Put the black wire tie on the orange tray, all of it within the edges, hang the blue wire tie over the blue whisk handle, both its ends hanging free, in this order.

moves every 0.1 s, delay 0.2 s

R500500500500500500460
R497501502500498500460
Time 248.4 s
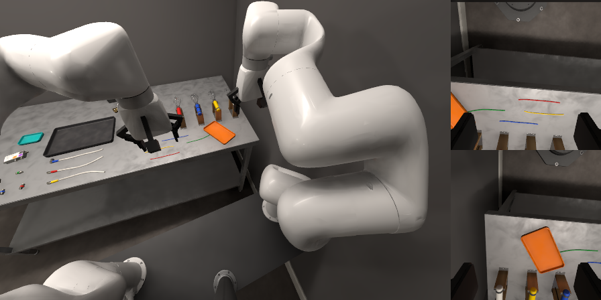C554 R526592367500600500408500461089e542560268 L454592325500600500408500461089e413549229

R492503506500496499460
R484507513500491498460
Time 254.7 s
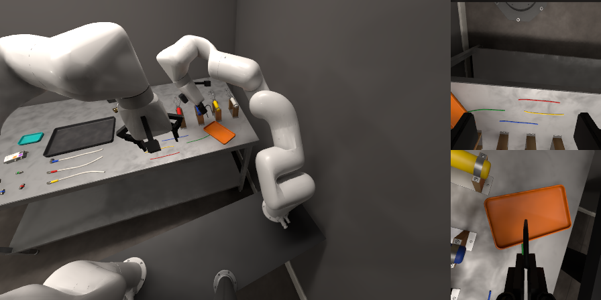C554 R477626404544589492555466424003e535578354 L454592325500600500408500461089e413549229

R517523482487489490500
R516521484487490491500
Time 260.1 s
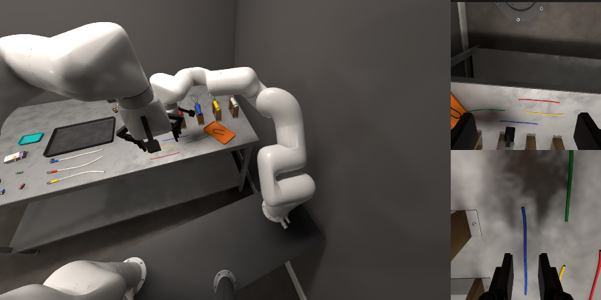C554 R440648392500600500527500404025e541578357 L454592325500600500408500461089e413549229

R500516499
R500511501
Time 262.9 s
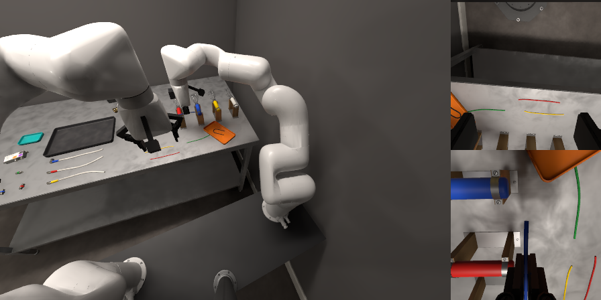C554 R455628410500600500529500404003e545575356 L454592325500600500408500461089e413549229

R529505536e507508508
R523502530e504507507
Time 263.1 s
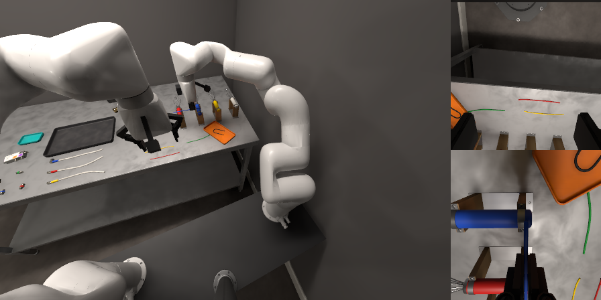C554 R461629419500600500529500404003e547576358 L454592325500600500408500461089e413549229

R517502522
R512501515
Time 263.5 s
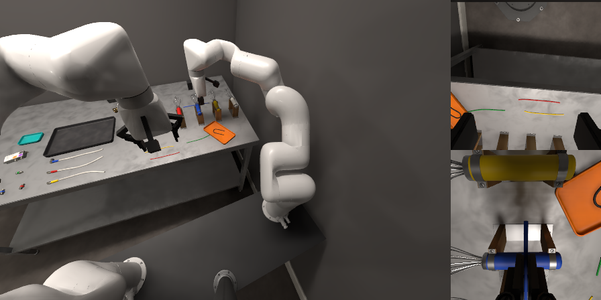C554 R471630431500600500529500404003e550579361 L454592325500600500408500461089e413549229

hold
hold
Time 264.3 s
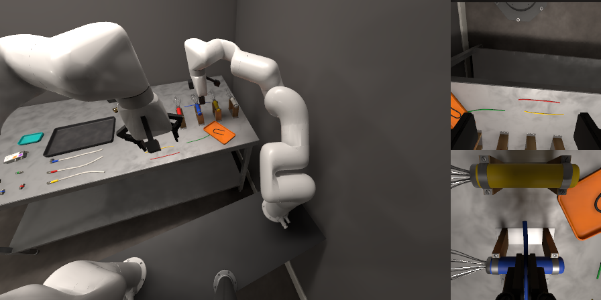C554 R471630432500600500530500405003e549580361 L454592325500600500408500461089e413549229

R500509500
R500509500500500501500
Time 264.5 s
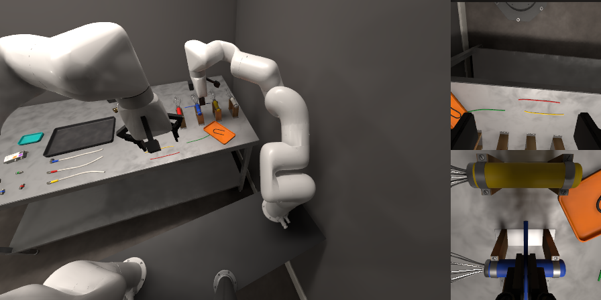C554 R471632432501600500530500405003e550580361 L454592325500600500408500461089e413549229

R500508500500500501510
hold
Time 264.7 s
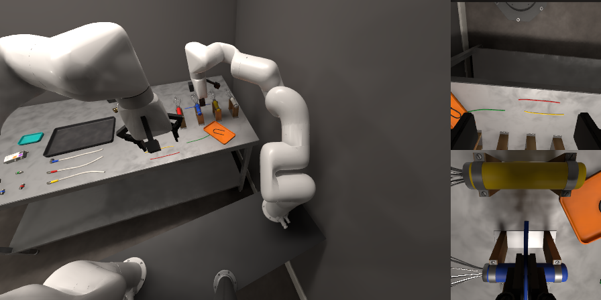C554 R471634432500600500530500405003e550580361 L454592325500600500408500461089e413549229

hold
hold
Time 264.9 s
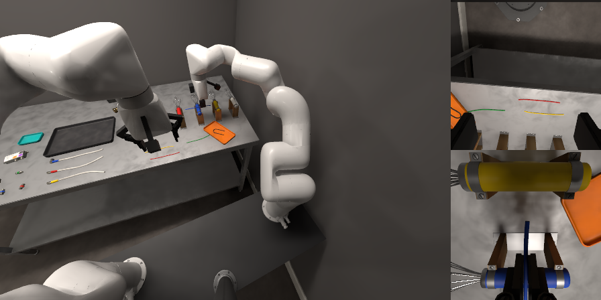C554 R471636432500600500530500405007e551580362 L454592325500600500408500461089e413549229

R500499500
R496494499500498500500
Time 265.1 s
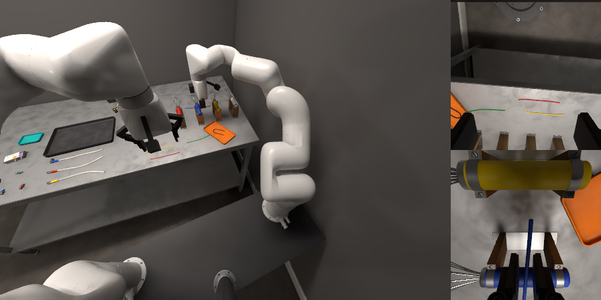C554 R471636432500600500530500405014e551580362 L454592325500600500408500461089e413549229

R490489497500495500517
R484488495500489500500
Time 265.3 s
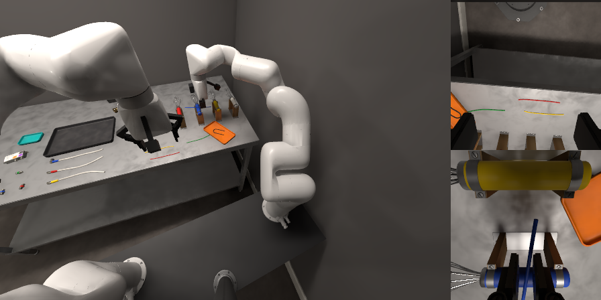C554 R471635432500600500530500405014e551580362 L454592325500600500408500461089e413549229

R483492495500483499540
R490496497500471499530
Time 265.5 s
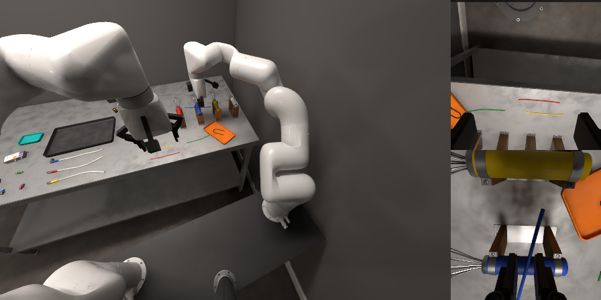C554 R468632431499600500535500406023e549581361 L454592325500600500408500461089e413549229

R496499498500459500500e499506504
R500500501500451501500e504505505
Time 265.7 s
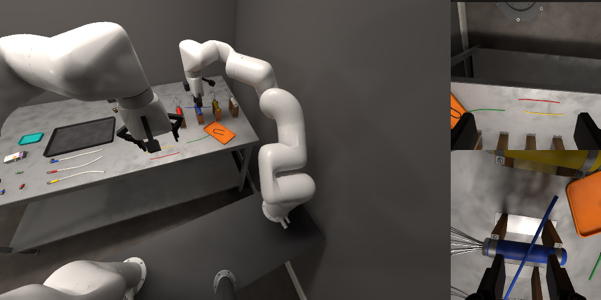C554 R465631430500600500549500413050e545582361 L454592325500600500408500461089e413549229

R500501501500449500500e503504504
R499500499500448500500e502504503
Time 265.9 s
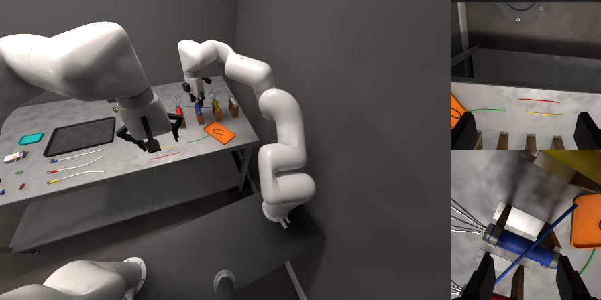C554 R465631430500600500575500434060e544583362 L454592325500600500408500461089e413549229

R500499500500449500500e502504503
R501500501500456500500e502504503
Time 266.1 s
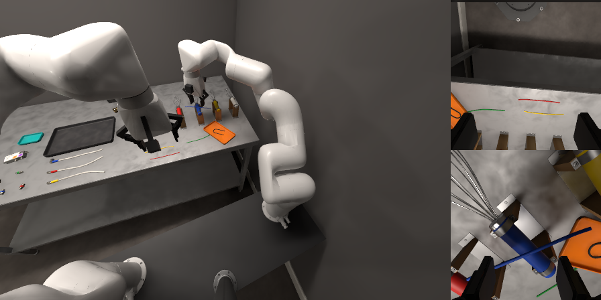C554 R464631429500600500595500468060e545584363 L454592325500600500408500461089e413549229

R499500499500464500500
R500500499500479500500
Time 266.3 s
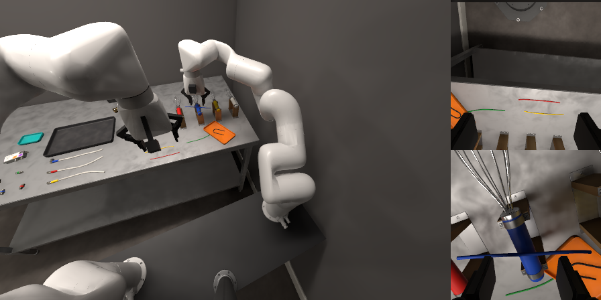C554 R465631430500600500600500505060e545585363 L454592325500600500408500461089e413549229

R500501500
hold
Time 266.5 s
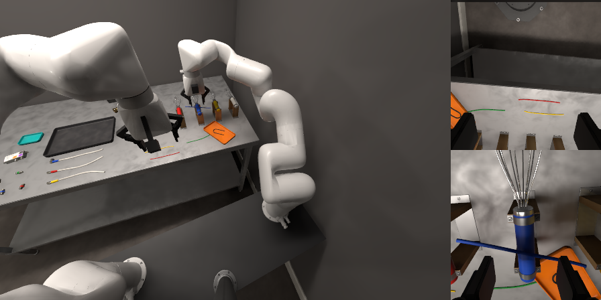C554 R465631430500600500596500528060e546585364 L454592325500600500408500461089e413549229

hold
R500502500500504500500
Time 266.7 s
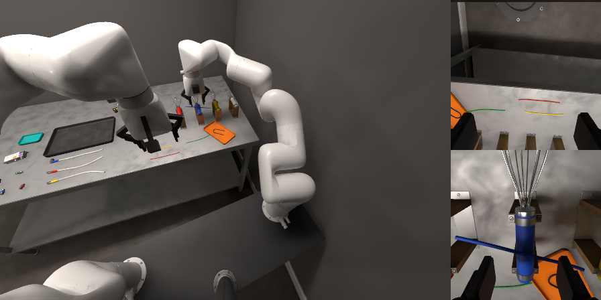C554 R465631430500600500595500530060e546586364 L454592325500600500408500461089e413549229

R500505501500508500500
R500509502500511500500
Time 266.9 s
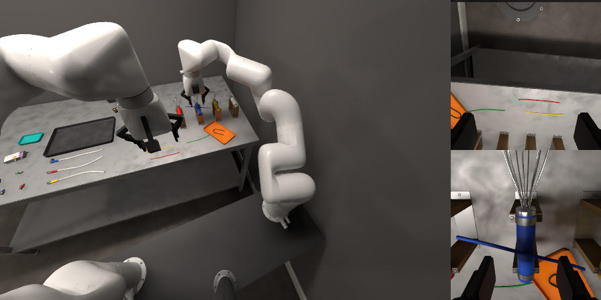C554 R465631430500600500596500529060e546586364 L454592325500600500408500461089e413549229

R500511502500513500500
R500514501500509500500
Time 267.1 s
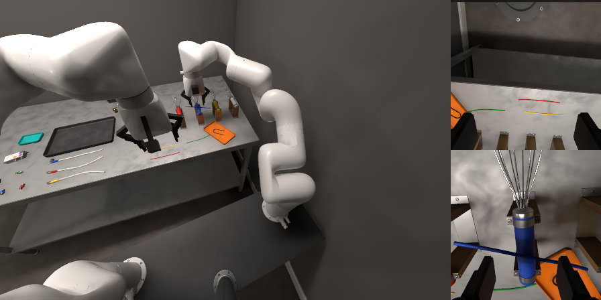C554 R465632430500600500597500522060e546586364 L454592325500600500408500461089e413549229

R499516500
R500518500
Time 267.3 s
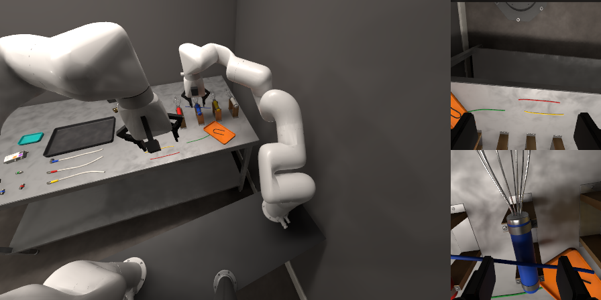C554 R465635430500600500599500513060e546586364 L454592325500600500408500461089e413549229

R500520500
R501520500
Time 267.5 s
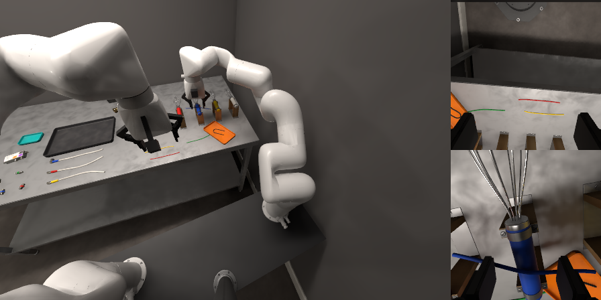C554 R464638430500600500599500512060e547586365 L454592325500600500408500461089e413549229

R501517500
R501511500
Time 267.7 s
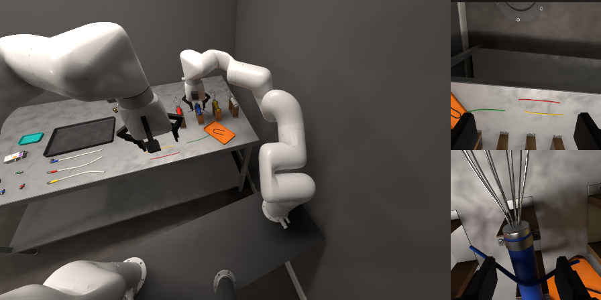C554 R464641430500600500599500512060e548587365 L454592325500600500408500461089e413549229

hold
hold
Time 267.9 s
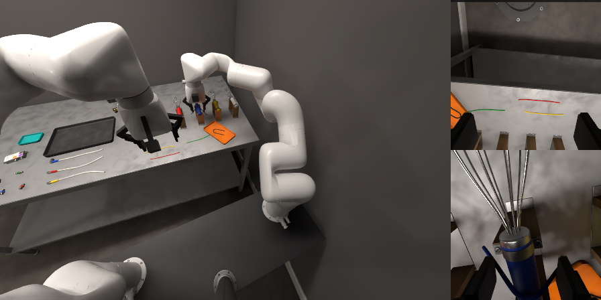C554 R464644430500600500599500512060e549587366 L454592325500600500408500461089e413549229

R500502500500500500490
R500501500500500500490
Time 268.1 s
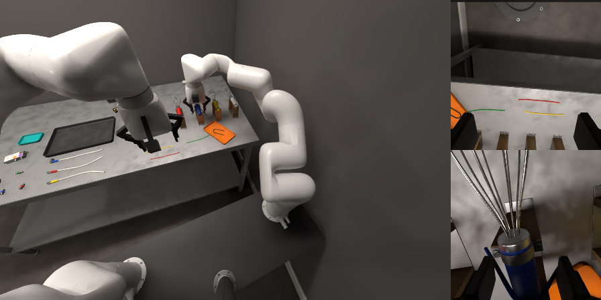C554 R464644430500600500599500512060e549588366 L454592325500600500408500461089e413549229

R500501500500500500490
R500501500500500500490
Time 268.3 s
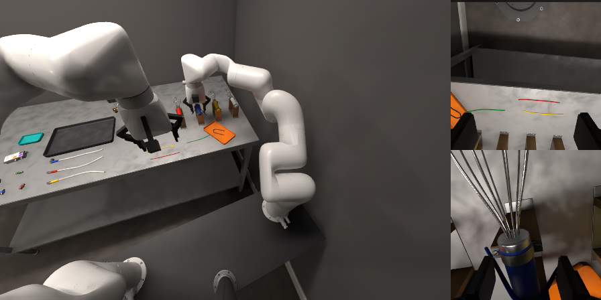C554 R464644430500600500599500512056e549588366 L454592325500600500408500461089e413549229

R500501500500500500490
R500501500500500500490
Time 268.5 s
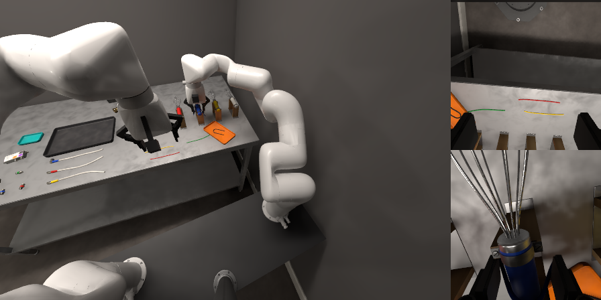C554 R464644430500600500599500512048e549588366 L454592325500600500408500461089e413549229

hold
hold
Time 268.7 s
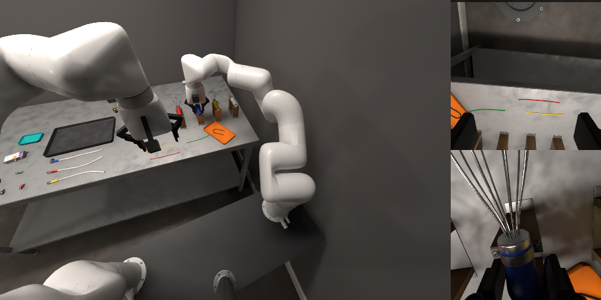C554 R464645430500600500599500512039e549588366 L454592325500600500408500461089e413549229

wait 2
R500501500500500500526
hold
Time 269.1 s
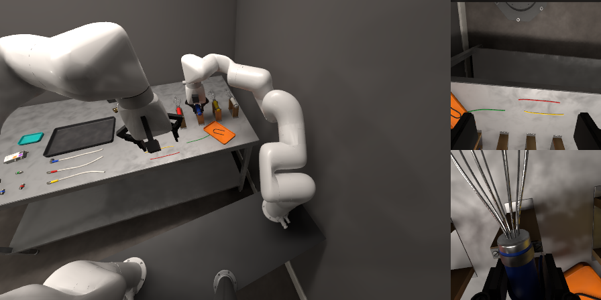C554 R464645430500600500599500512034e549588366 L454592325500600500408500461089e413549229

hold
hold
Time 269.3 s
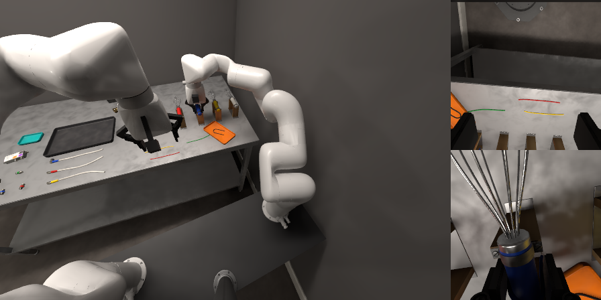C554 R464645430500600500599500512038e549588366 L454592325500600500408500461089e413549229

hold
R500499500
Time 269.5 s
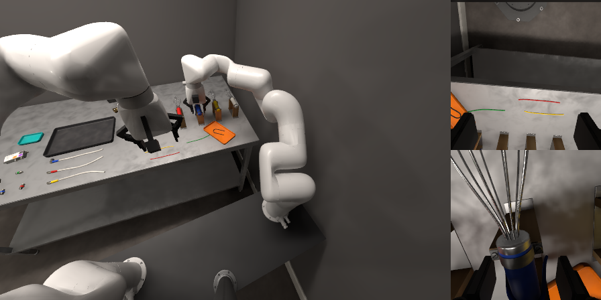C554 R464645430500600500599500512060e549588366 L454592325500600500408500461089e413549229

R500497500
R500493500
R500485500e497500499
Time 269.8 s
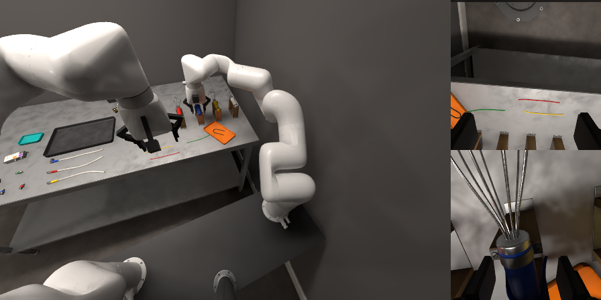C554 R464645430500600500599500512060e549588366 L454592325500600500408500461089e413549229

R500475500
R502468496
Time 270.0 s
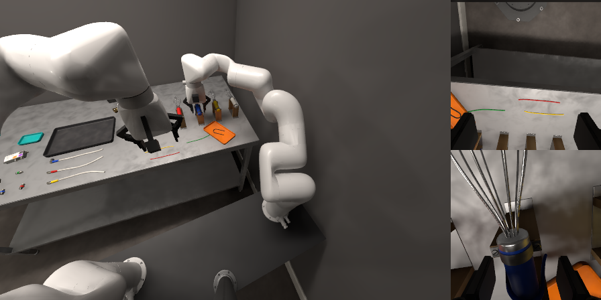C554 R464644430500600500599500512060e549587366 L454592325500600500408500461089e413549229

R503463488
R505465481
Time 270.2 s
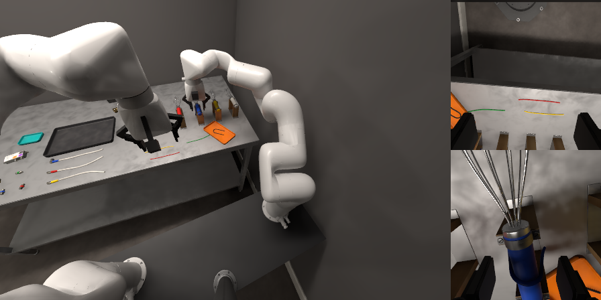C554 R464639430500600500599500512060e548587365 L454592325500600500408500461089e413549229

R507472479
R507482481
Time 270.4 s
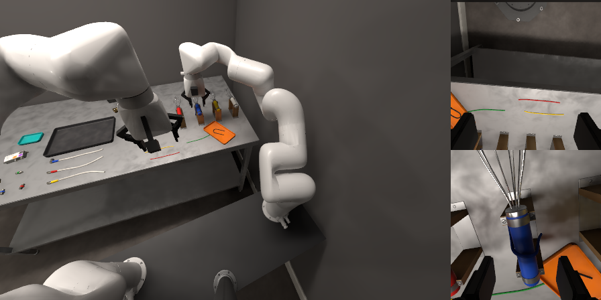C554 R465631428499600500599501512060e548584363 L454592325500600500408500461089e413549229

R504489486
R502494493
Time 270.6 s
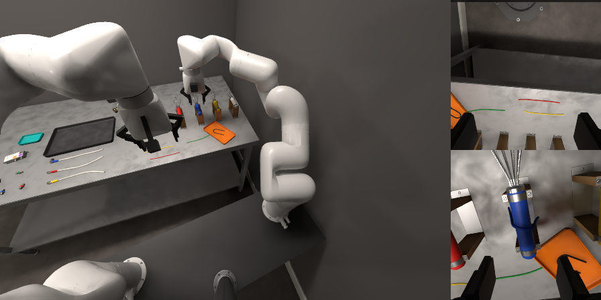C554 R467624423500600501599500512060e551579361 L454592325500600500408500461089e413549229

R501498498e501502502
hold
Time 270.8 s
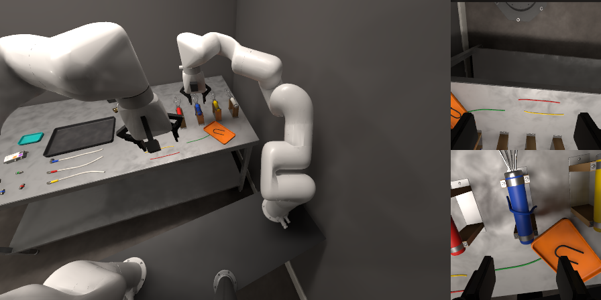C554 R467622420500600501599500512060e553577360 L454592325500600500408500461089e413549229

R501500500
hold
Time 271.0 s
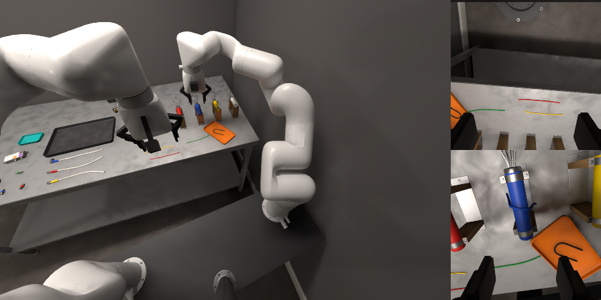C554 R468621420500600500599500512060e553577360 L454592325500600500408500461089e413549229

hold
hold
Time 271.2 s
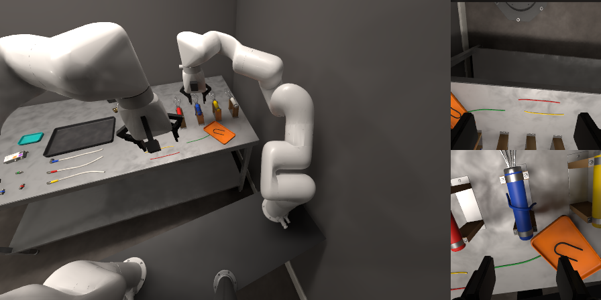C554 R468621420500600500599500512060e553577360 L454592325500600500408500461089e413549229

hold
hold
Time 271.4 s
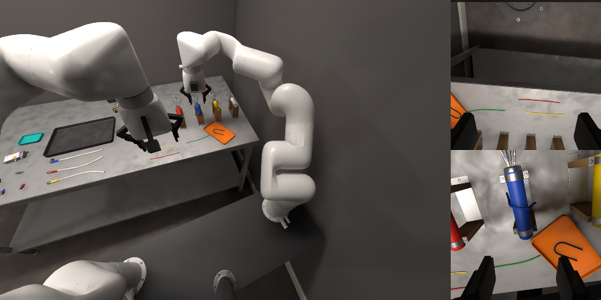C554 R468621419500600500599500512060e553577360 L454592325500600500408500461089e413549229

hold
hold
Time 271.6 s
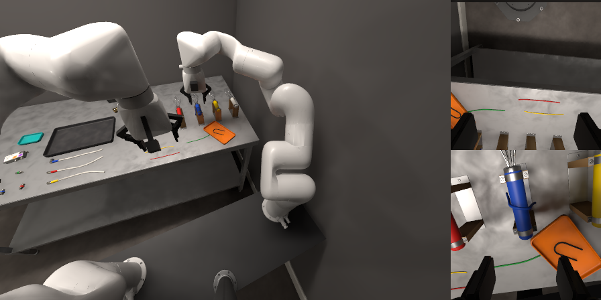C554 R468621420500600500599500512060e553577360 L454592325500600500408500461089e413549229

hold
hold
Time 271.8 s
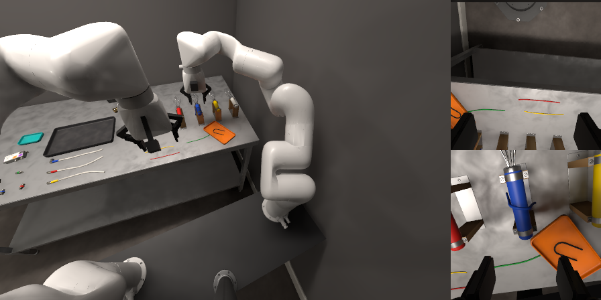C554 R468621420500600500599500512060e553577360 L454592325500600500408500461089e413549229

hold
hold
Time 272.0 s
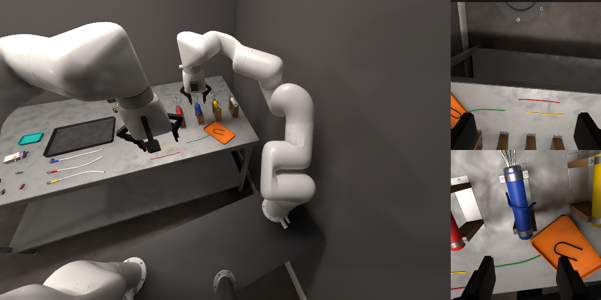C554 R468621420500600500599500512060e553577360 L454592325500600500408500461089e413549229

done
